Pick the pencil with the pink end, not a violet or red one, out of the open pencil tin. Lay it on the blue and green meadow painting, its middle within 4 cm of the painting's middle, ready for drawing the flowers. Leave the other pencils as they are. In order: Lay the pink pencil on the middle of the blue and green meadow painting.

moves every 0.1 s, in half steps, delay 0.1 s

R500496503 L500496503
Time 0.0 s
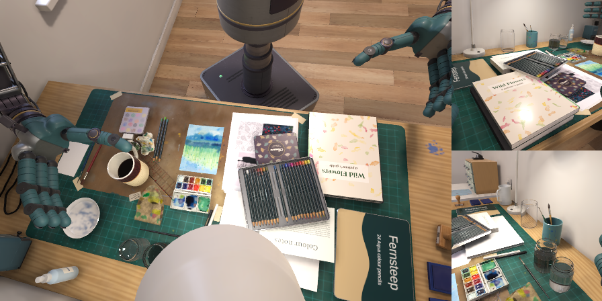C568 R401628283577507437437498422202t500381732i537616735m500616735r463616735e375531388 L608644352432508427427497568202t500620732i537383734m500383734r463383734e682550482

Ri500504499r500504499
Ri500517493r500517493
Ri500528487r500528487
Ri500537478r500537478
Ri500527482r500527482
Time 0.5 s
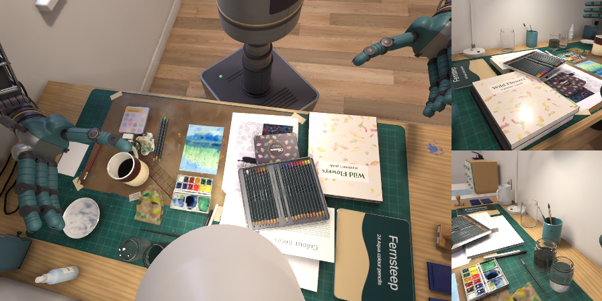C568 R400629283577507437437499422202t500381732i537637726m500616735r463637726e375531388 L608644352432508427427497568202t500620732i537383734m500383734r463383734e682549482

Ri500520485r500520485
Ri500511491r500511491
hold
hold
Le500516514
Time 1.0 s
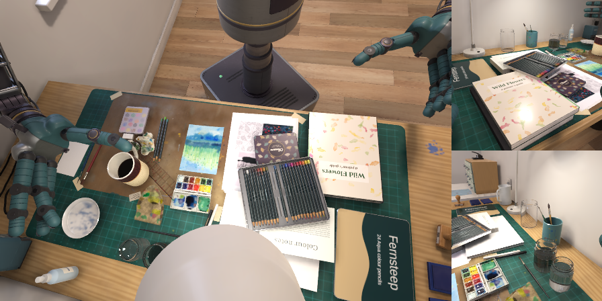C568 R400629283577507437437499422202t500381732i537664707m500616735r463664707e375531388 L608644352432508427427497568202t500620732i537383734m500383734r463383734e682549482

L500498503e500532537
Le497550548
Le494554551
Le493552549
Le490554549
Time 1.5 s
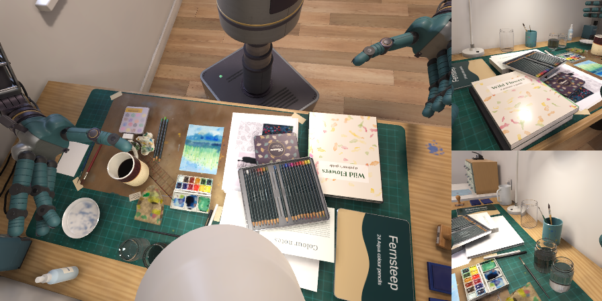C568 R400628283577507437437499422202t500381732i537664707m500616735r463664707e375531388 L608644352431508428427497569202t500620732i537383734m500383734r463383734e681557491

Le487556547
Le486552545
Le484552541
Le482554538
Le480554537
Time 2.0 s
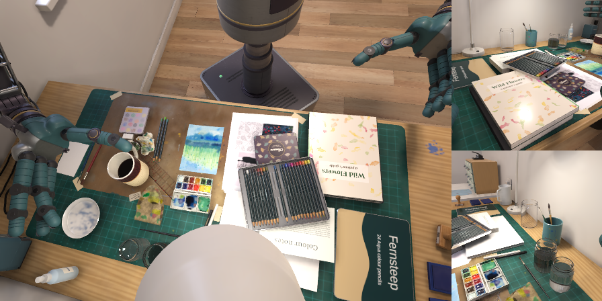C568 R401629283577507437437499422202t500381732i537664707m500616735r463664707e375531388 L608644352432508428427497568202t500620732i537383734m500383734r463383734e679570503

L503496503e477554534
Le476554533
R501494504t500501500m500499500 Lt500498500i500502500m500502500r500502500e475552531
R511488506501502501500t500507500m500493500 L496496496500500497500t500493500i500507500m500507500r500507500
R524478510504504504500t500512500m500488500 L489490486500500494500t500488500i500512500m500512500r500512500
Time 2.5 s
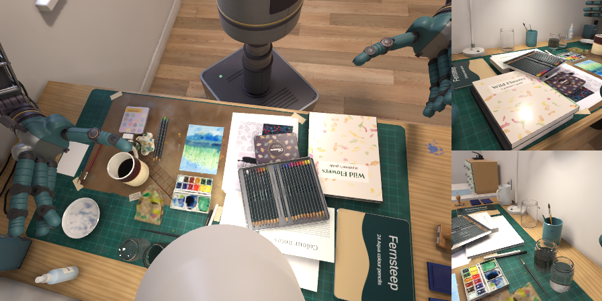C568 R401628283577507437437499422202t500381732i537664707m500616735r463664707e375531388 L608644352432508427427497568202t500618732i537385735m500385735r463385735e673583512

R547470516510508507500t500511500m500489500 L480484469501502490500t500489500i500512500m500512500r500512500
R565466523514512508500t500509499m500489499 L473484456503504486500t500491500i500511500m500511500r500511500
R583468527518514510500t500507499m500489499 L466482446504504482500t500493500i500511500m500511500r500511500
R595474533520514511500t500506500m500489500 L460482438504504479500t500494500i500511500m500511500r500511500
R603482533521512513500t500507500m500488500 L458482432504504476500t500494500i500511500m500511500r500511500
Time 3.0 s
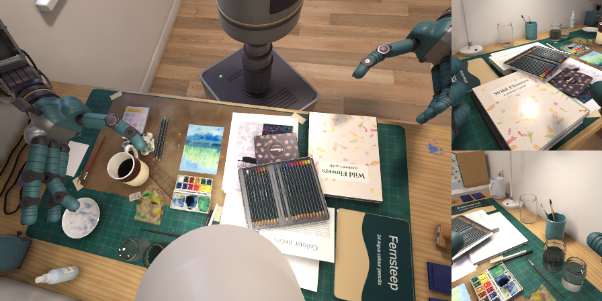C568 R416622287568520429428502431171t500397732i537664706m500596734r463664706e377507391 L602642341431517430429504571172t500604732i537403735m500403735r463403735e676577502

R607492534523512514500t500507500m500487500 L456484431504504476500t500493500i500511500m500511500r500511500
R610498531523512511500t500508500m500488500 L456484431504504476500t500492500i500511500m500511500r500511500
R609506533523514511500t500508500m500488500 L453486431506504475500t500491499i500511500m500511500r500511500
R605510531523514511500t500508499m500488500 L455490432506504475500t500491499i500511500m500511500r500511500
R605514531521512513500t500509499m500488500 L455490432506502477500t500491499i500510500m500510500r500510500
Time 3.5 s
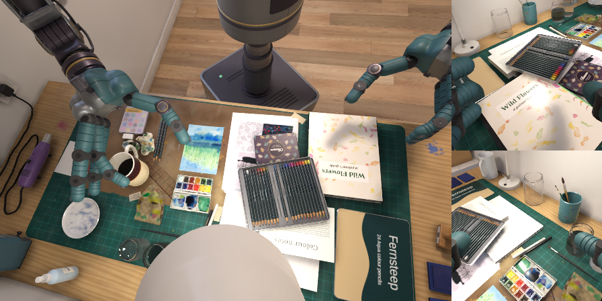C568 R443624295552541425417506445143t500407732i537664706m500578734r463664706e387482392 L590640322433534435435515575144t500593732i537420735m500420735r463420735e679561476

R602516528521512513500t500509500m500488500 L458492435506502477500t500490500i500505500m500505500r500505500
R599518525521512510500t500510500m500488500 L459494439506504477500t500489500i500503500m500503500r500503500
R592518524521512510500t500510500m500488500 L460496441504504476500t500489500
R588520523520512508500t500511500m500488500e559488438 L460496443504504479500t500498500i500503500m500503500r500503500
R583520521520512508500t500511500m500488500e562492435 L463496446503502480500t500501500i500501500m500501500r500501500
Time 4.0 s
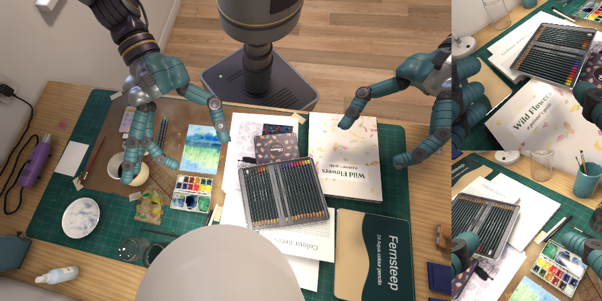C568 R470631302535560428409505460109t500422732i537664706m500559734r463664706e403473377 L578640303438550440443524579123t500578732i537428735m500428735r463428735e670538443

R559516517516508507500t500510500m500488496e551496449 L473498462503500483500t500496500
R533506510508504506500t500510500m500488489 L484496482501500490500t500493500i500503500m500503500r500503500
R516502507t500512500m500489483 L492496494500500494500t500498500i500499500m500499500r500499500
R514500506504500501500t500512500m500488480 L494496497501500496500t500498500i500501500m500501500r500501500
R516500504504502501500t500512500m500491487 L494496494501500496500i500499500m500499500r500499500
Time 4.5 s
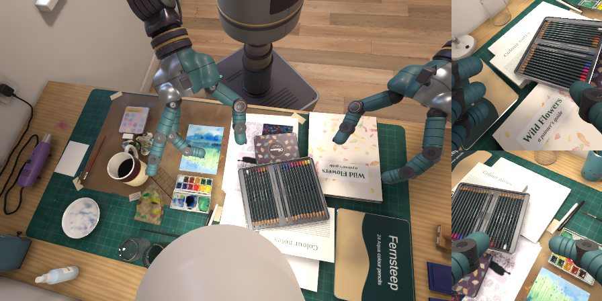C568 R479634305529566431406504465077t500435732i537664706m500540721r463664706e411473369 L574640296442556441445527579118t500575732i537429735m500429735r463429735e664531433

R514502503504502501500t500512499m500497493 L494496492i500499500m500499500r500499500
R514502506504502501500t500512492m500498498 L493498493500502497500
R516502507504502501500t500512486 L493498493500502497500
R516502507t500511482m500499500e528500477 L494496494501500496500
R516502507503502503500t500511482e537496475 L494498494501500496500
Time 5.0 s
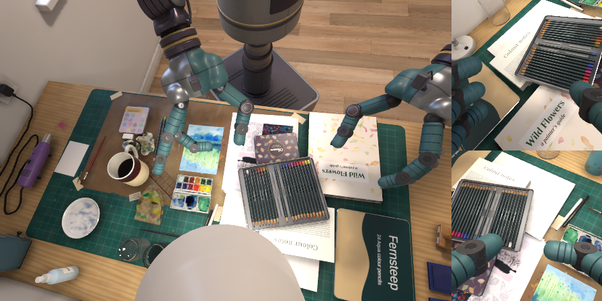C568 R483635305527569433406504467051t500454723i537664706m500534710r463664706e415473366 L572641294443558442447528580119t500575732i537428735m500428735r463428735e661528429

R517502506503502503500t500508494i500499501m500496499r500499501e547492470 L492498492
R518504507504504501500t500496505i500500501m500499500r500500501e565486463 L494498492500500497500
R517504506504504501500t500498501m500501500e583482459 L493496493499500496500
R516500504503502503500t500500496m500502501e595476462 L493496493500500494500
R514498506504502504500t500504493i500501499r500501499e602476466 L494496494
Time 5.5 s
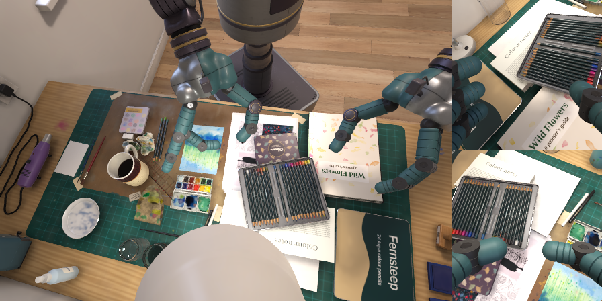C568 R487638306525571434405504469044t500460713i537662709m500532710r463662709e428470358 L570641291444560442448529580119t500575732i537428735m500428735r463428735e658525425

R514502506504504504500t500501499i500502498m500496499r500502498e603480465 L494496494500500497500
R516502504504504504500t500498501i500504496m500500499r500504496e606484467 L493496493500502497500
R514500503503504506500t500502500i500505496m500501500r500504496e609486473 L493498493501502496500
R516504504504504504500m500502501r500505495e613490477 L493498493
R516506507504504504500i500504496r500506495e616494480 L493496493500500497500
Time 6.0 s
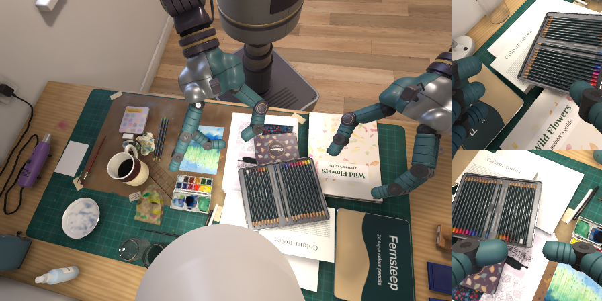C568 R491639307522573436404504471042t500462709i537662708m500533710r463660710e453465351 L568641288445562444450530581119t500575732i537428735m500428735r463428735e654522420

R516502504503504506500i500501499e617496484 L494498494501500496500
R514500503503504506500r500504496e619496489 L494496494
R514502506504506504500e620502493 L493496493499500496500
R516504507e617506496 L494498494500500494500
R516502504501504504500e617508501 L493498493
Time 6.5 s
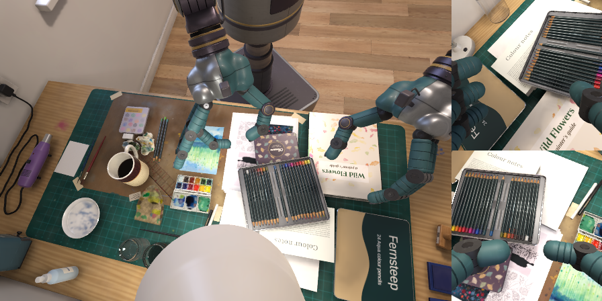C568 R494640308520576438404503473041t500464708i537664706m500533711r463664706e480464348 L567642286447564444451531581119t500575732i537428735m500428735r463428735e651520417

R516502504501504504500e613510506 L493496493500500497500
R516504504503504506500e607512508 L493498493500500497500
R514504506e606514510 L492496494501500496500
R517504506501504504500e613518517 L490496493501502496500
R524508507504506504500e641526531 L489500489501502493500
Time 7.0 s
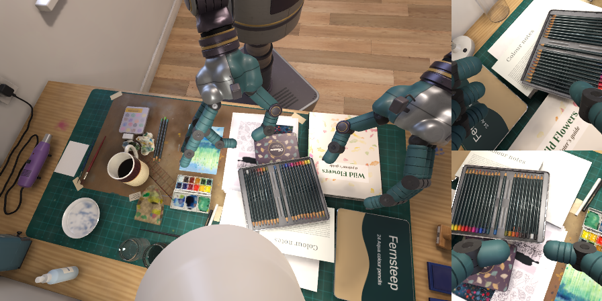C568 R498642308517578440403502475041t500464708i537664706m500533711r463665706e505465350 L565642283449566445452531582119t500575732i537428735m500428735r463428735e647517413

R531510508506506506500e661532545 L487502484500502492500
R534512508506508508500e658536554 L483500480500500492500
R534512508506508508500e640536558 L482502482501500493500
R533512507504508507500e622532559 L482498482503500492500
R537514508507506507500e607532562 L480502480501502490500
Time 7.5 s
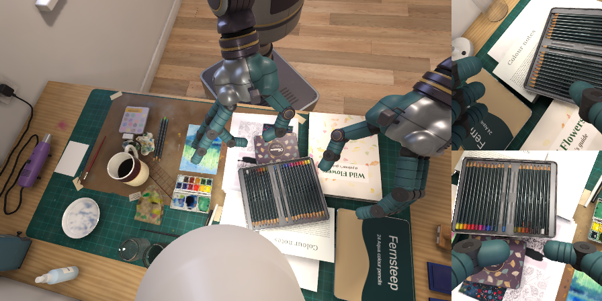C568 R506645309511582443402500481041t500464708i537664706m500533711r463665706e538471360 L561644278451569447455533583119t500575732i537428735m500428735r463428735e638514406

R555524510511510508500e616532582 L469506466501502484500
R576534511516514513500e616530596 L460514455503504480500
R586542510517516514500e605532596 L452516449504504479500
R588542508517516514500e581530578 L452520452503502477500
R575538504516514513500e549526547 L453522462501500479500
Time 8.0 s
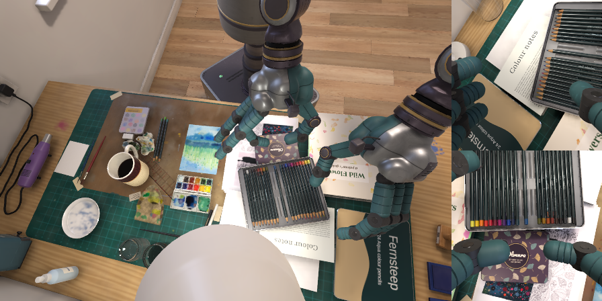C568 R522654311498589454401494492041t500464708i537664706m500533711r463665706e565478380 L552648267459577451464535586119t500575732i537428735m500428735r463428735e618510394

R561532501514510508500e520516514 L460518472501500482500
R542522500511506506500e500510492 L473516482500500486500
R527514499506502503500e494506483 L482510490499500490500e456510484
R514506500503500500500e492504483 L493504499e480510492
Le493508496
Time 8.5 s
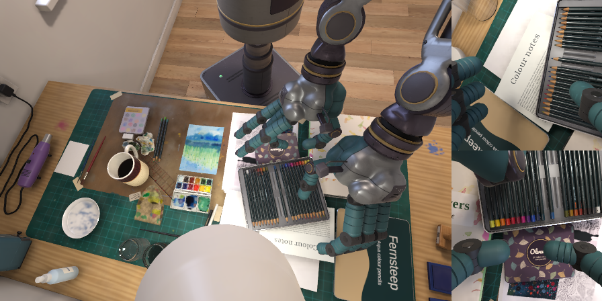C568 R534662311488592463401486500041t500464708i537664706m500533711r463665706e572482387 L545654261467582453469538587119t500575732i537428735m500428735r463428735e596510385

hold
L500494503
hold
hold
hold
hold
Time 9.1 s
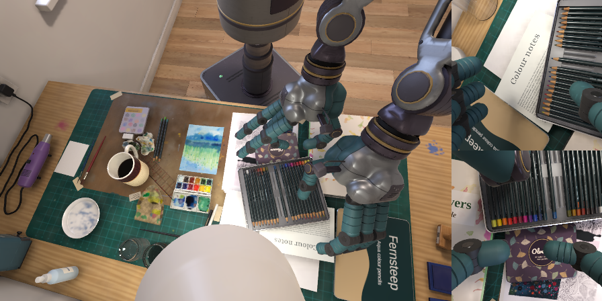C568 R535662311489592463401487499041t500464708i537664706m500533711r463665706e571482386 L544654261468582452469538587119t500575732i537428735m500428735r463428735e595509385

hold
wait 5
Le513518499
Le521522501
Le524524501
Le523522503
